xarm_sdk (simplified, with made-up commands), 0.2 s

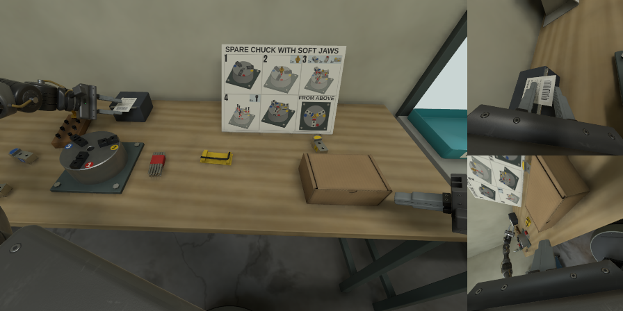R 478 -215 138, 18 83 -53, -11 -52 -85, 0. L 575 667 88, 74 -42 -52, -65 -23 -73, 32. Base. Head 22 47. Camera 124 30 527, 63 25 -73, 37 -93 0
right.set_servo_cartesian([478.1, -215.1, 138.1, -122.1, 0.0, -12.0])
right.set_gripper_position(0)
left.set_servo_cartesian([575.0, 666.9, 88.2, -125.7, -26.2, -102.2])
left.set_gripper_position(251)
base.move(0.0, 0.0, 0.0)
head.move(21.8, 46.9)

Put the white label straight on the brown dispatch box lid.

right.set_servo_cartesian([478.3, -215.5, 137.9, -122.1, 0.0, -12.0])
right.set_gripper_position(2)
left.set_servo_cartesian([575.2, 667.0, 88.0, -125.8, -26.2, -102.2])
left.set_gripper_position(4)
